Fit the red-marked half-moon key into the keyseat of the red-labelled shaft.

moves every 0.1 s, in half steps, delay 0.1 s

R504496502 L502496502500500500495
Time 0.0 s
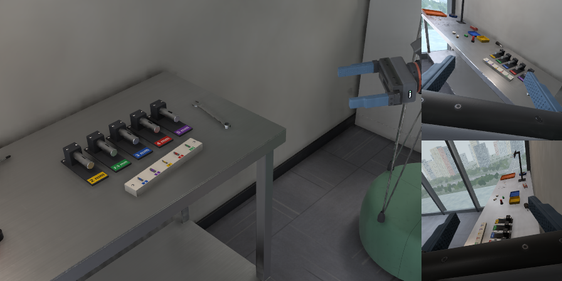C535 R467604634452507412412506548110e589661737 L565644506401511498497496600110e697696587

L489502505498502498500
L471512509497508494486
L448524514496514487500
L431530520494518483490
L421536523492520481500
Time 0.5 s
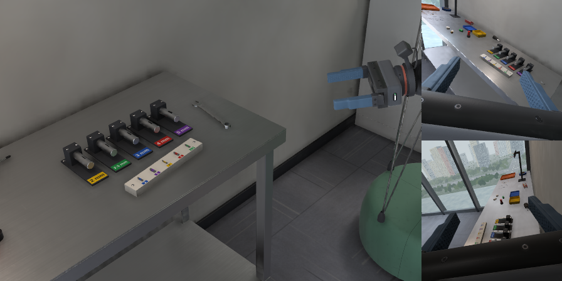C535 R468604634452507412413506548110e589661737 L557648507402517504504498600087e695696582

L414540524491522479490
L412540524491522479500
L414540524491522479490
L414540524491522479500
L412542524491524479490
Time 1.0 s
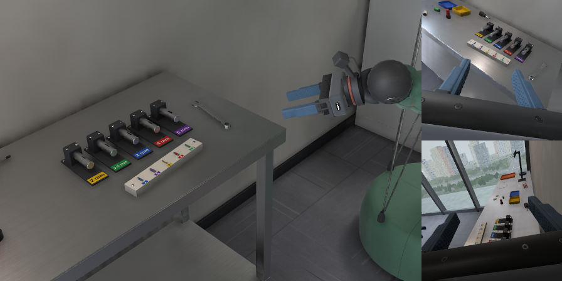C535 R467604634452507412412506548110e590661738 L534660513409536521523504597066e682693565

L411542523493524477500
L413542522491524477490
L417540522491522479500
L417538522491522479490
L417538522493522479500
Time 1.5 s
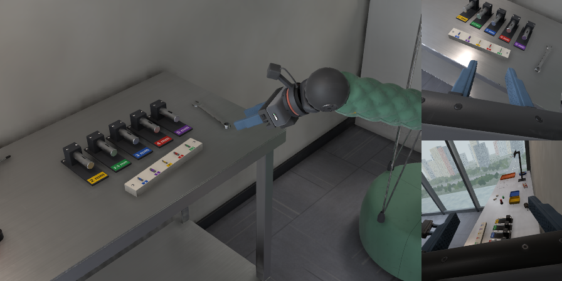C535 R467604634452507412413506548110e590661738 L510672518424554535544504590037e663686548

L415538520491522479494
L425534519492520481500
L438526515494516483497
L456520511496512487500
L469510508495508491500
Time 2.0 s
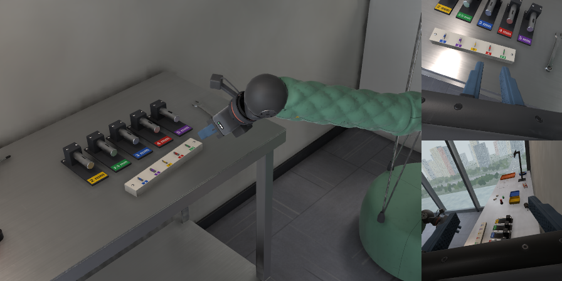C535 R467604634452507412412506548110e590661738 L490682523441568543560500580027e641677538

R504496502 L485504506497506496500
L496498503
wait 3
L502496502
hold
L501494504
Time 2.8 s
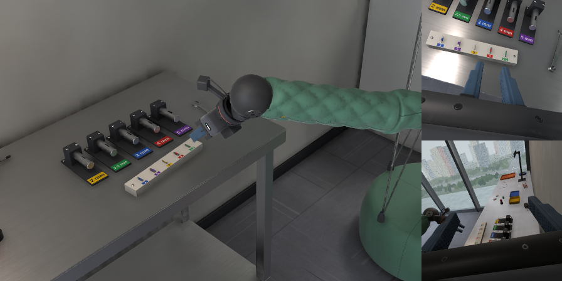C535 R467604634452507412412506548110e590661738 L487683523445571544563500578027e635674537

hold
R503496504 L503494504
hold
hold
L495500505495500495500
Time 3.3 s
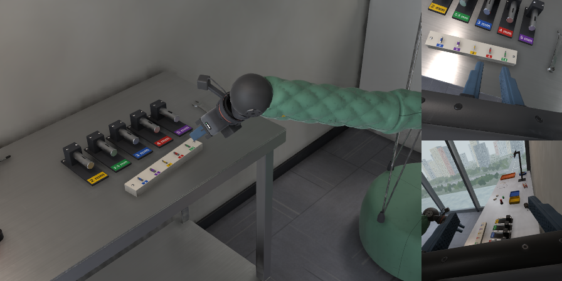C535 R468604634452507412412506548110e590661738 L487683524445571544563500578027e635674537

L491508511491500489500
R502496502 L484514516486500482500
L482518518483500478500
L477518519479500475500
L477522521477500473500
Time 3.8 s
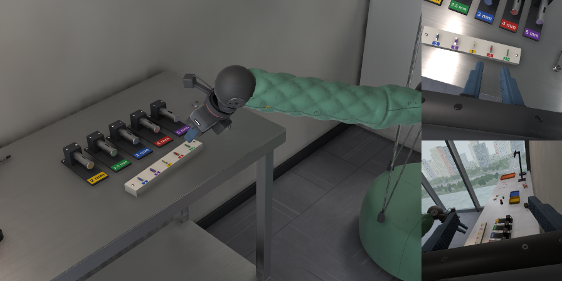C535 R467604634452507412412506548110e590661738 L483687527456582536563500578027e629671536

L479520522477500473500
L479518522477500473500
L482518518477500473500
L482516516477500473500
L488514513477500473500
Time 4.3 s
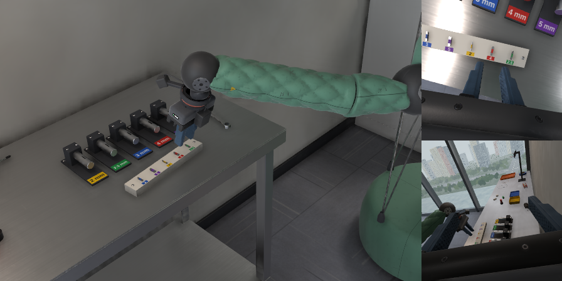C535 R467604634452507412412506548110e590661738 L477694532478596518563500578027e616663536

L491512511479498475500
L488522513482498480500
L484532516488500484500
L488534513491500489500
L495528507493500493500
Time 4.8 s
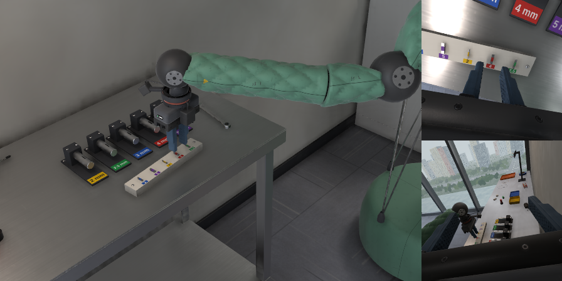C535 R467604634452507412412506548110e590661738 L473701535496600504562500578027e603656540

L500518504495500495500
R504496500 L501512504497500496500
hold
hold
hold
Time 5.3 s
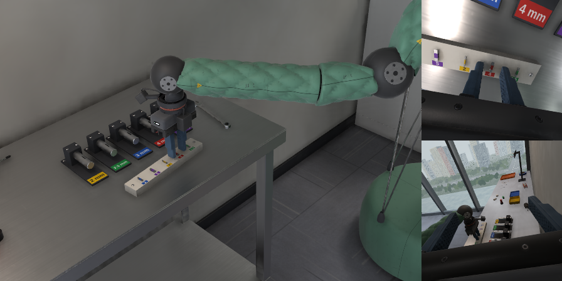C535 R467604634452507412412506548110e590661738 L472705535500600500562500578027e600655542

hold
L502504502
L502510502500502502492e483490506
Le483488504
L502500500
hold
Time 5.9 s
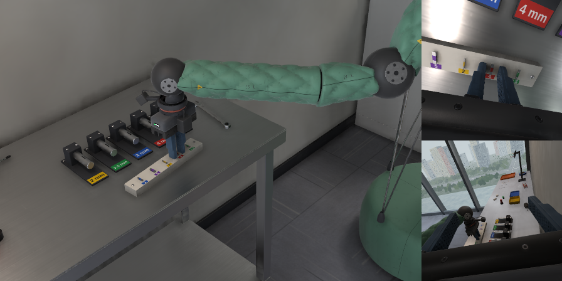C535 R467604634452507412412506548110e590661738 L472707535499600500563500578019e600655542

hold
L502500500498500500494
hold
hold
L502500500500500500494
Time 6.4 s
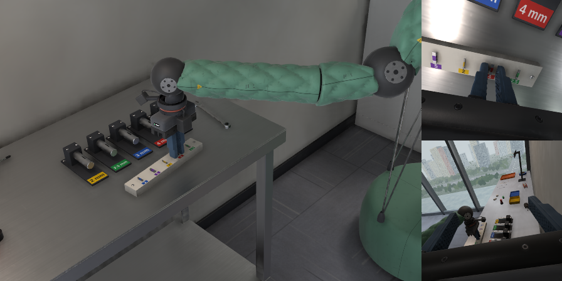C535 R467604634452507412412506548110e590661738 L472706535500600499563501578013e600655542

hold
L502500500500498500495
hold
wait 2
L502494502
L502486502
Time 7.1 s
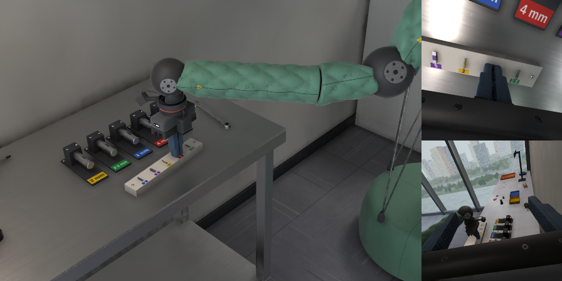C535 R467604634452507412412506548110e590661738 L472707535500600500562500578003e600655542

L501470504
L499454510
L489442523
R503496504 L477442541500502500500
L462460566500508500500
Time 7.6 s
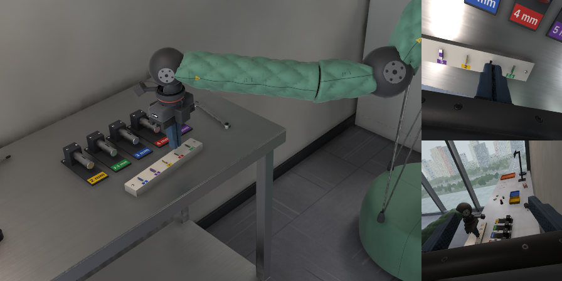C535 R467604634452507412412506548110e590661738 L471699537500600500562500578003e598654542

L449480584500514500500
L447492586500514500500
L452498579500512500500e437462557
L467506558
L477510543500502502500
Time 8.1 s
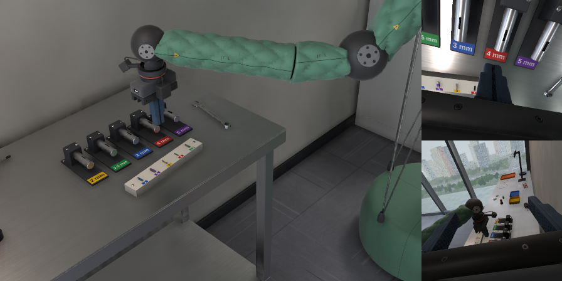C535 R467604634452507412412506548110e590661738 L459695556501600500570500572003e586648553

L487512527
L492510519
L497504510
hold
L502496502
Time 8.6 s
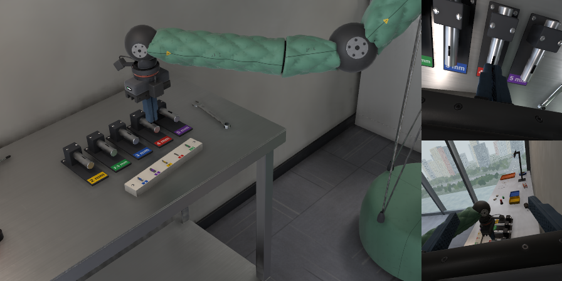C535 R467604634452507412413506548110e590661738 L454698563500600500570500571003e582646559

hold
hold
R504496502
L504496502
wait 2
L504496500
hold
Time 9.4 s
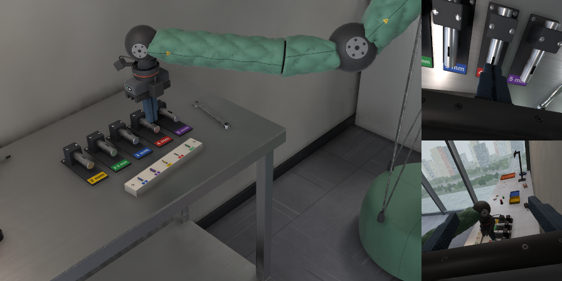C535 R467604634452507412412506548110e590661738 L454698563500600500570500571003e582646559

hold
hold
L499498508
L495502511
L495502511
L497500506
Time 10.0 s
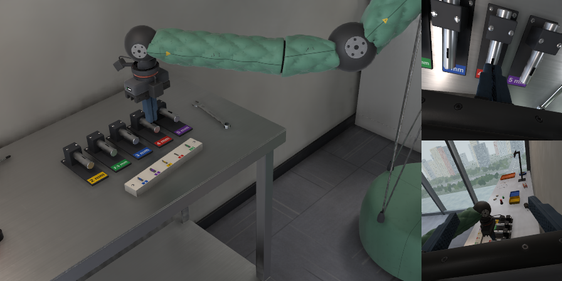C535 R467604634452507412412506548110e590661738 L454699564500600500570500571003e582646560

L500498502
hold
hold
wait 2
L504498502500502500500
L502500502
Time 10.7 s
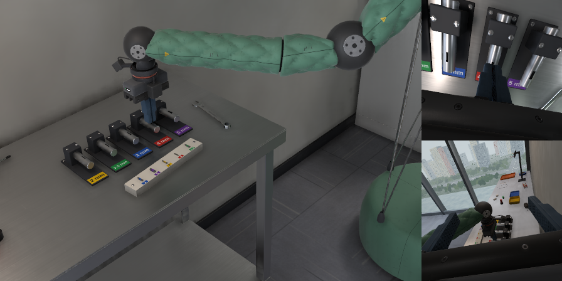C535 R467604634452507412412506548110e590661738 L453699564500600500570500571003e581646560

hold
L504502502
L504506502
L504512502
L504514502
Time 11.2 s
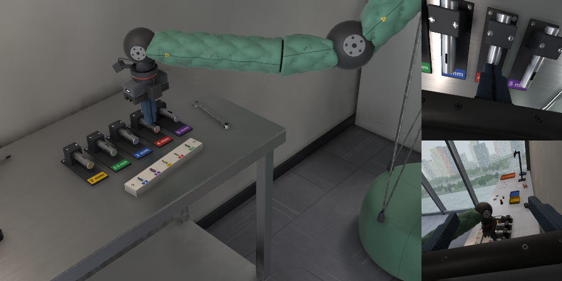C535 R467604634452507412412506548110e590661738 L453700564500600500571500571003e581646560

L504516502
L504516500
hold
hold
L504506502
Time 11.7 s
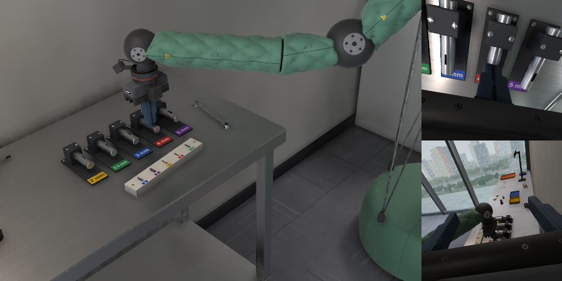C535 R468604634452507412412506548110e590661738 L453701564500600500571500571003e581645561

L504500502500500500510
L504498502
hold
R506494503
hold
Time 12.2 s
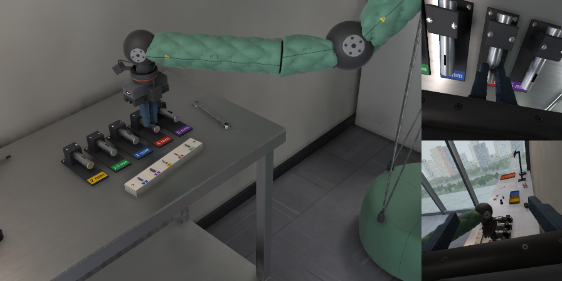C535 R467604634452507412412506548110e590661738 L453702564500600500571500571013e581646561

L502488502
L502482502
L502484502
L502490502
hold
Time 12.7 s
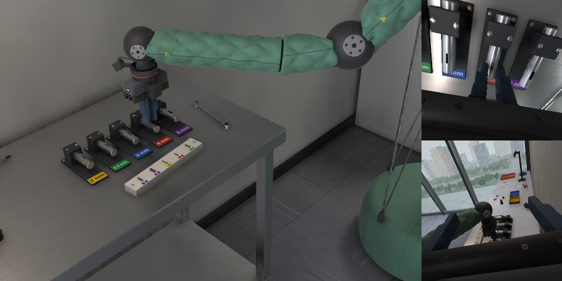C535 R467604634452507412412506548110e590661738 L453699565500600500571500571013e581646561

L502496502500500500487
hold
hold
hold
hold
L502500502
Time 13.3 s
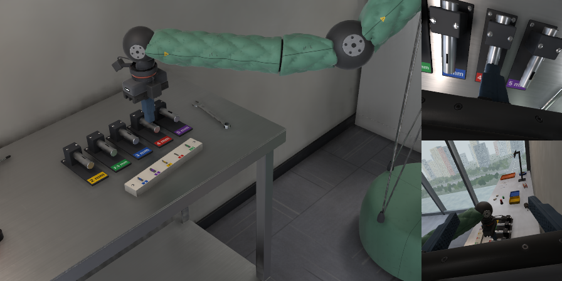C535 R467604634452507412412506548110e590661738 L453699565500600500571500571000e581646561

L502504502
L504506502
L504508502
L504512500
L504516502
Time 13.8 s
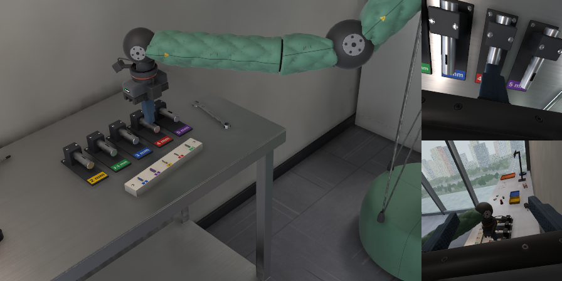C535 R468604634452507412412506548110e590661738 L453700565499600500571500571000e581646561

L504518502
L504520502
hold
hold
hold
L504508502
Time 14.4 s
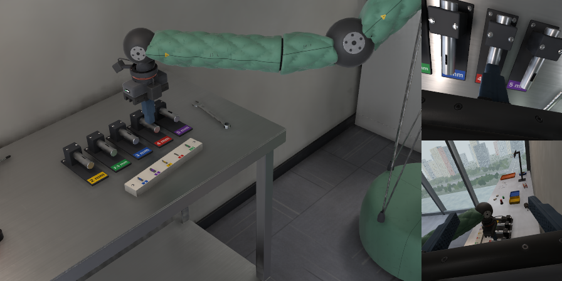C535 R468604634452507412412506548110e590661738 L453700565499600500571500571000e580645561

L504494502500500500510
L504482502502500502507
L504470502503500504506
L510454499505500507500e497492488
L515448496507500509510
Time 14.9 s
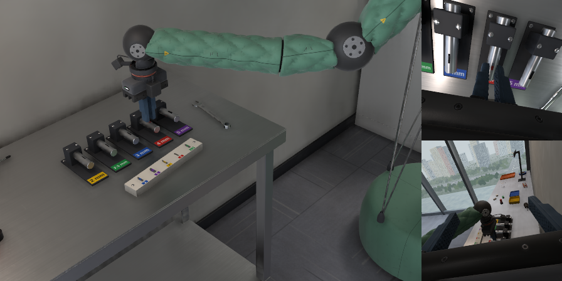C535 R467604634452507412412506548110e590661738 L452697565498600502571500571010e581646560

L513456492514500514500
L509468495520500519509
L511474491523500523500
L513474492525500523510
L516468488525500525500
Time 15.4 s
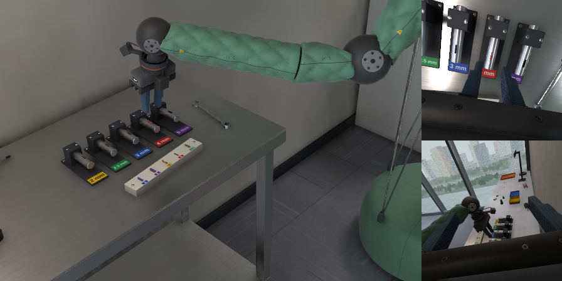C535 R467604634452507412412506548110e590661738 L455688562483597517571501571038e590652554

L518464486525500525510
L522464485523500525500
L520464484523500523507
L518466484521500523500
L516468486520500521504
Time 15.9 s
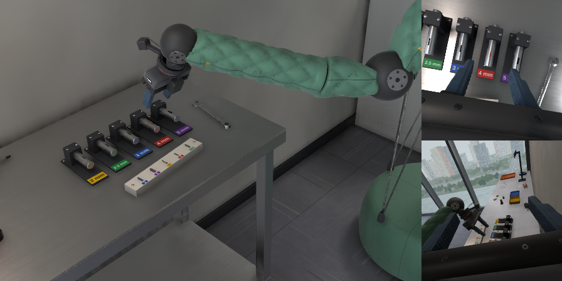C535 R468604634452507412412506548110e590661738 L460680558463585536571500571056e602662550

L513474490516500516500
L511480495513500512500
L506488499
hold
hold
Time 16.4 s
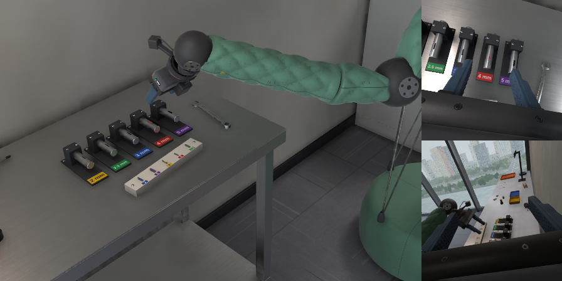C535 R467604634452507412412506548110e590661738 L462675556454577545571500571060e609666550

hold
hold
hold
hold
hold
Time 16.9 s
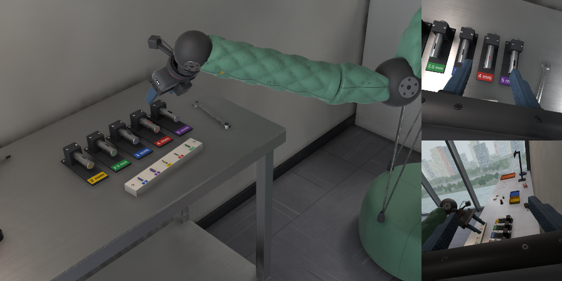C535 R467604634452507412412506548110e590661738 L462675556454577545571500571060e609666550

hold
hold
hold
hold
hold
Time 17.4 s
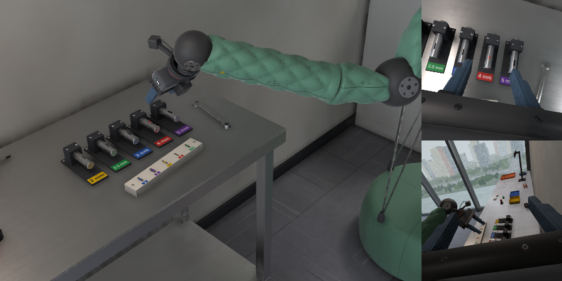C535 R467604634452507412412506548110e590661738 L462675556454577545571500571060e609666550

done
